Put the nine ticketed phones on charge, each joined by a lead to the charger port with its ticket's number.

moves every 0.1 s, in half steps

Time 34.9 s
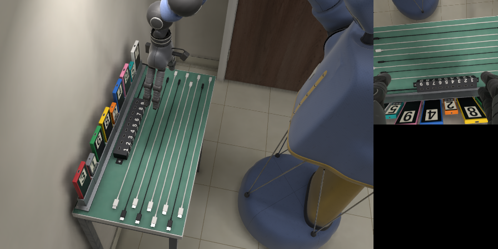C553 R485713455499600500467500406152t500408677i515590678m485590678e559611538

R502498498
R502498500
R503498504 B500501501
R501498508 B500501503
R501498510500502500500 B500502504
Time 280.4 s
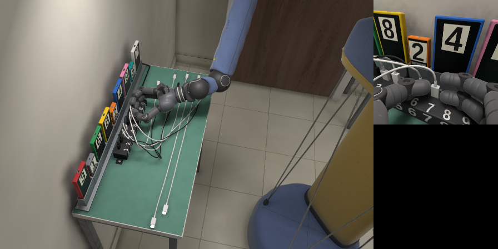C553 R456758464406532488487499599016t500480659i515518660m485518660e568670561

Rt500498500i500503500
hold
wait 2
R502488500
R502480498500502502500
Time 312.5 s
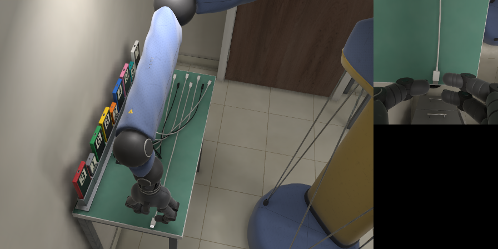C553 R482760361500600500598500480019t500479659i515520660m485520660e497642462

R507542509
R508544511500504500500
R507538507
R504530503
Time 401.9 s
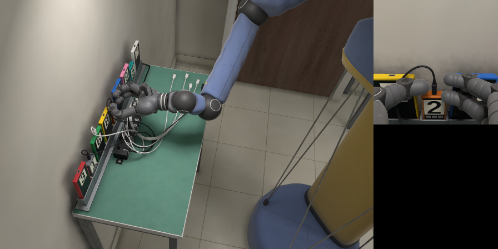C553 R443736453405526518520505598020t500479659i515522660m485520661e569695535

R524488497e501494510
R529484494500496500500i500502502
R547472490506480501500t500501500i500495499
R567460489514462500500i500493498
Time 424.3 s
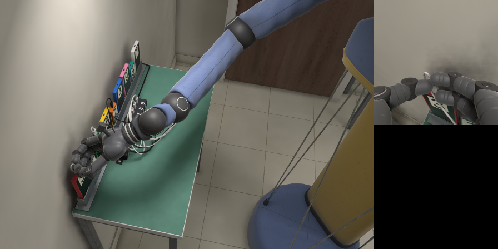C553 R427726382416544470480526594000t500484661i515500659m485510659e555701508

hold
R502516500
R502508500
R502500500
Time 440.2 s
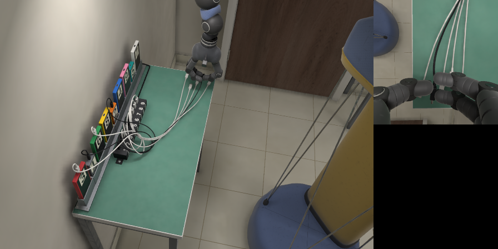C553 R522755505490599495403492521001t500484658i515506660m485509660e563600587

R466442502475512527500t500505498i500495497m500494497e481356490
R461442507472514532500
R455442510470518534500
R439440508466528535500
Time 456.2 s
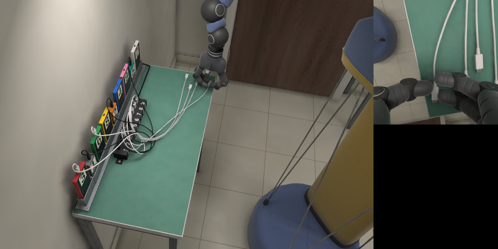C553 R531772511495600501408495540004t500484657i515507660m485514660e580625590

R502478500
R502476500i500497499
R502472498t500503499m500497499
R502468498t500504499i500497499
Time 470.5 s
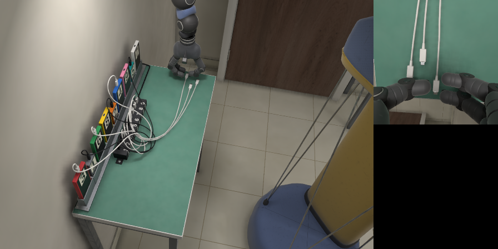C553 R508768520502600499402502518014t500481659i515518660m485517660e568619587

R504534497e515556492
R502520500502500500500e507532495
R502512500e503522496
R502506498
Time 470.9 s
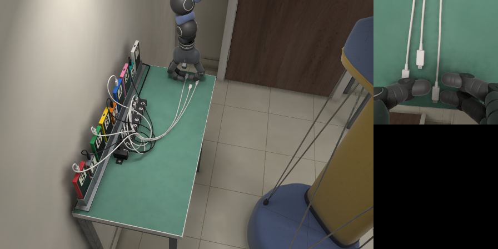C553 R507772520502600500402502518014t500481659i515518659m485517659e570627585

R504502499
Ri500500501m500500501
hold
Rt500504500i500497501m500497501
Rt500505500i500496501m500496501
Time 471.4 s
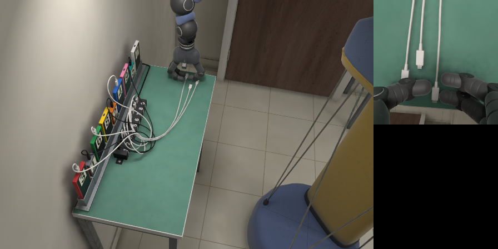C553 R507772520502600500402502518011t500483659i515516660m485516660e570627585

Rt500505500i500496501m500496501
Rt500504500i500495501m500496501
Rt500498499i500495500m500501500
Ri500495500
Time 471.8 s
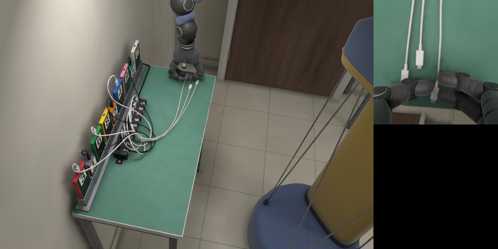C553 R507772520502600500402502518006t500485659i515511660m485514660e570627585

Rt500498500i500495500
Ri500495500
Ri500496501
Ri500496501
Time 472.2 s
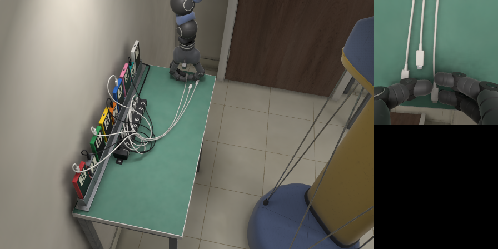C553 R507772520502600500402502518005t500484658i515507660m485515659e570627585

Rt500501500i500501500
Rt500504499i500499499m500498500
Rt500504498
hold
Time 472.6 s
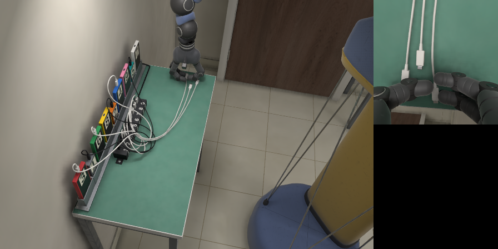C553 R507772520502600500402502518003t500485658i515506659m485515659e570627585

hold
R504492499
R504484499
R502476500
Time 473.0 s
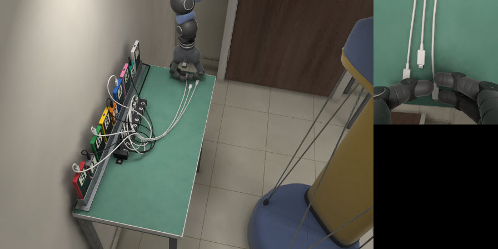C553 R507771520502600500402502518003t500485658i515506659m485515660e570626586

R502474500i500498499
R502470500t500502499
R502468500
R502474500t500503499
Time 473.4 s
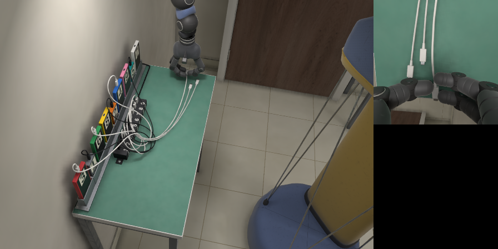C553 R507765520502600500402502518003t500485658i515506659m485514660e568620586

R504484497
Rm500498499
R502494500
Rm500497499
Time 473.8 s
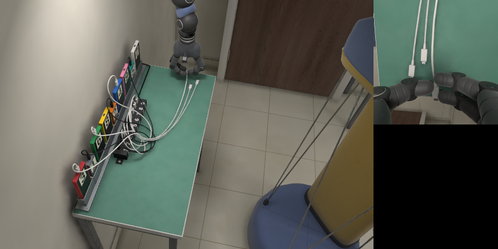C553 R507764520502600500402502518002t500485658i515506659m485514660e568619587

hold
R504494497t500503498i500497499
R501478496t500504498
R499462494500502502500
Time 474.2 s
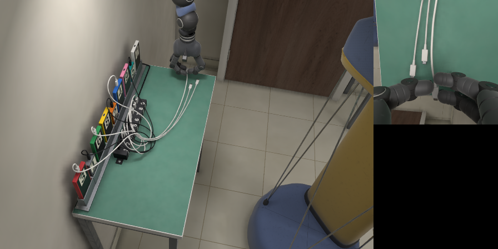C553 R507763520502600500402502518002t500485658i515506660m485514660e567617587

R496456497495504507500
R494458499490504513500m500497499
R488458502486504518500t500505498
R488460500486506518500i500496498m500496498e459360481
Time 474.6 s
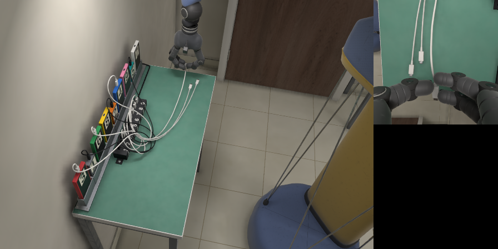C553 R505754520493600494402494521002t500486659i515506660m485514660e562596587

R486458500483508520500t500506497m500495498e469374480
R480454505480510529500i500495498e484384482
R479448509476512533500e498398488
R477440509472516534500e514422496
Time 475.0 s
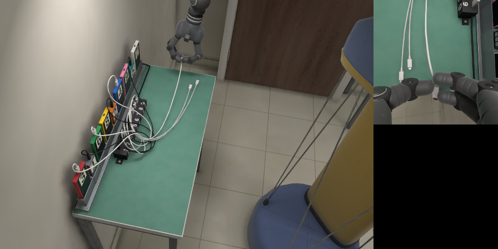C553 R500745520474595482407480530001t500486659i515505660m485514660e558572583

R463424509467528537500m500495498
R450408507461540539500
R444398505459546540500
R442400502457548540500t500507496
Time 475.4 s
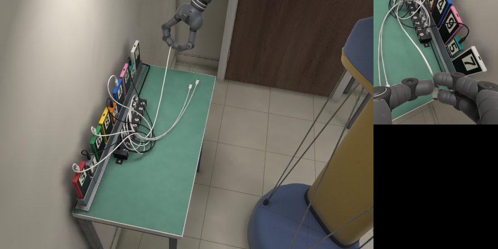C553 R489726522444578471427470561001t500486659i515505660m485514660e561558583

R441408500457548540500
R442424502459548540500
R441456500459550540500
R443488497459552540500
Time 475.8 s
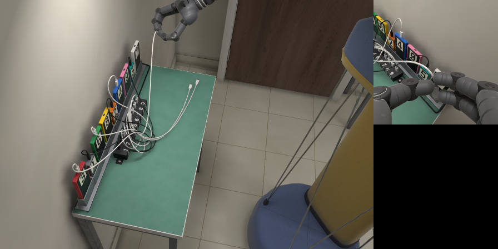C553 R477713522418552477460477589001t500486659i515505660m485514660e565565586

R445506497461552537500
R447508497464548535500
R447516497468542532500
R445526499471534528500
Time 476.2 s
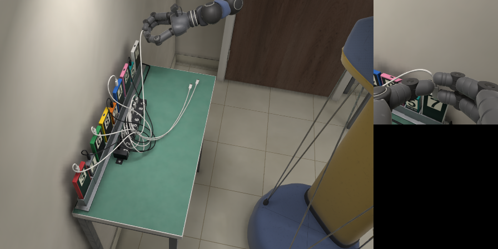C553 R464715523404529494493495600001t500486659i515505660m485514660e565598589

R450532505477524521500
R458530505482514515500
R472522504489508509500
R484514500495504507500
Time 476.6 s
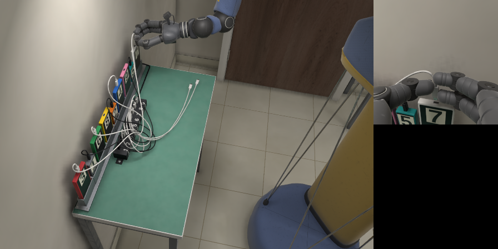C553 R456721524402520500501506600001t500486659i515505660m485514660e565617586

R496504499
R500498500
hold
hold
hold
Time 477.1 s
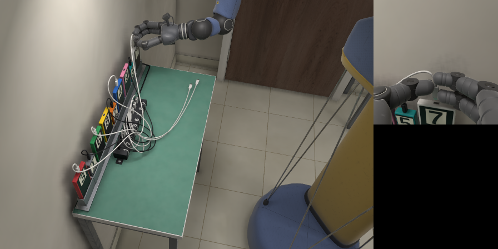C553 R455722524402519500502506600001t500486659i515505660m485514660e566620585

R504502501492496503500
R504508503485490506500
R505510505483492506500
R504506503485496506500
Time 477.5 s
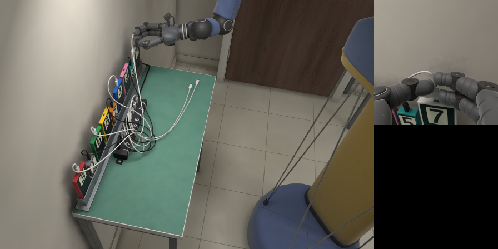C553 R456723525401515494497516599001t500486659i515505660m485514660e566621585

R504502499
hold
hold
hold
R502498500
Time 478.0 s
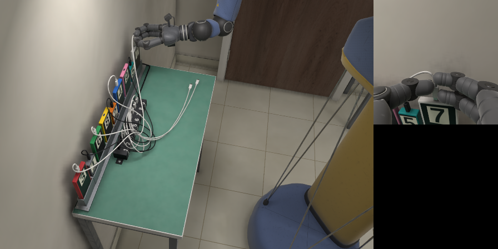C553 R456724525401514494496518598001t500486659i515505660m485514660e566622585

R502500502
hold
R502500500m500495497
R500500500502500500500
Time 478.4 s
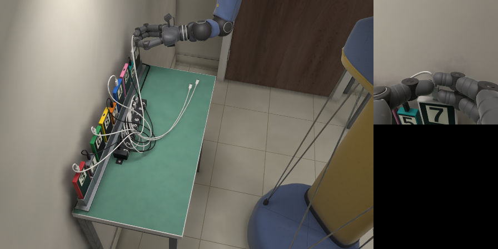C553 R455725525401514494496518598001t500486659i515505660m485513660e566623585

R498500500504500499500
R498500500508500497500m500495498
R498500498512500496500
R497502496514500498500
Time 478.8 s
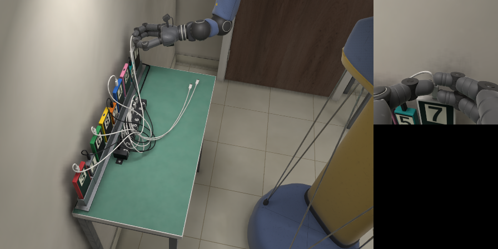C553 R454725525401516495497512599001t500486660i515505660m485513660e566622585

R499506496512500498500
Ri500495497
R502502498
hold
hold
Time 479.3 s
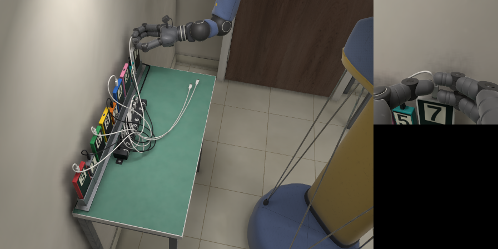C553 R454726525402517495497508600001t500486659i515505660m485513660e566622585

hold
R502502498
R502506498t500509495i500493496m500494497
R502508498500500498500m500493497
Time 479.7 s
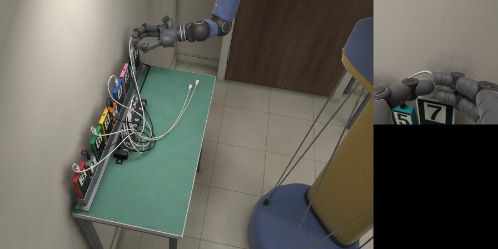C553 R454726525402517495497508600001t500486659i515505660m485513660e566623585

R502508498
R502510498
R502512498
R502512498500500498500
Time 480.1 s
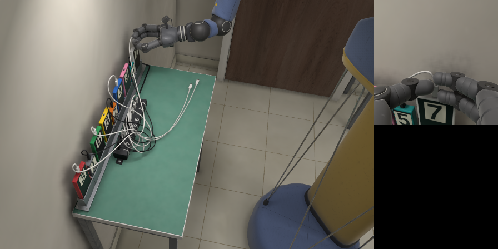C553 R454726525402517495497508600001t500486659i515505660m485513660e566623585

hold
hold
R502508498
R502502498
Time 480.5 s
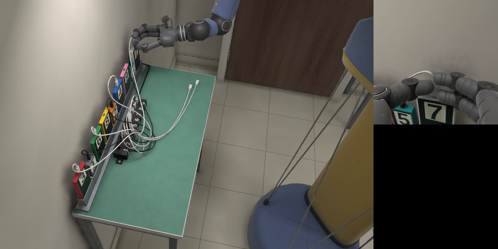C553 R454726525402518495497508600001t500486660i515505660m485513660e566622585

R502498498
R502494498
R502492498
hold
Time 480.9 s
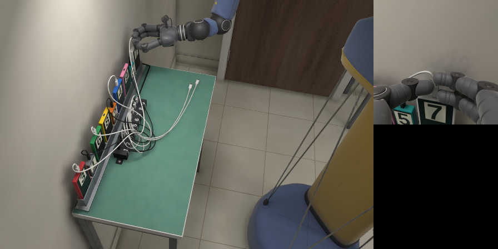C553 R454726525402519495497508600001t500486660i515505660m485513660e566621585

hold
hold
R502496500t500508495i500495497m500494497
R502498500t500502496i500503498m500499498
Rt500496499i500511499m500504499
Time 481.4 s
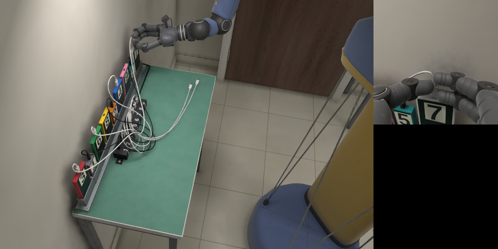C553 R454726525402518495497509600001t500486660i515505660m485513660e566621585

Rt500494499i500514500m500506500
Rt500493501m500506501
Rt500496500
Rt500499500
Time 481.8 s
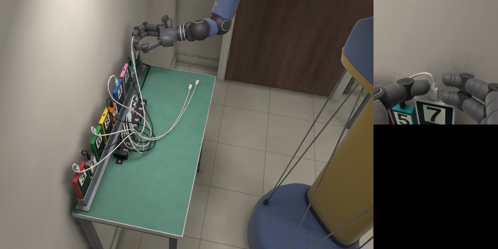C553 R454726525402518495497509600017t500479659i515519660m485519660e566621585

hold
hold
R514494496
R522492495
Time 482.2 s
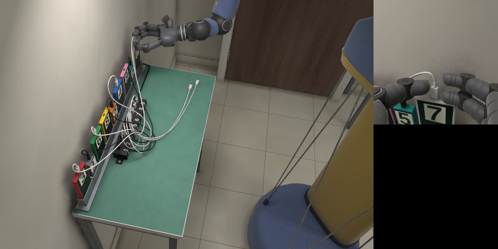C553 R455726524402519495497509600018t500479658i515519660m485519660e566621585

R527490494
R531486494502500500500
R557472488511500494500
R581456483522498487500
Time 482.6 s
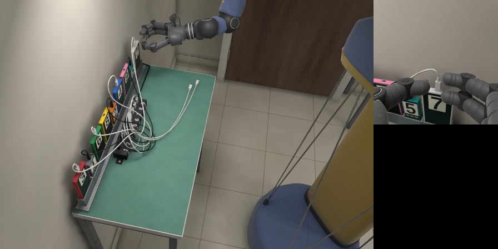C553 R464722523403522496497503600018t500479658i515519660m485519660e567617586

R578454480530484480500
R560460480533470475500
R544468482535458471500
R536474483536454469500
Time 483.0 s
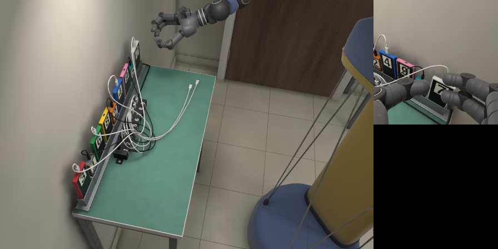C553 R476716519410541484475482595018t500479658i515519660m485520660e565591589

R536482483536452467500
R540492483537448463500e488348473
R554524481537450461500e482388472
R568562479541450458500e483446480
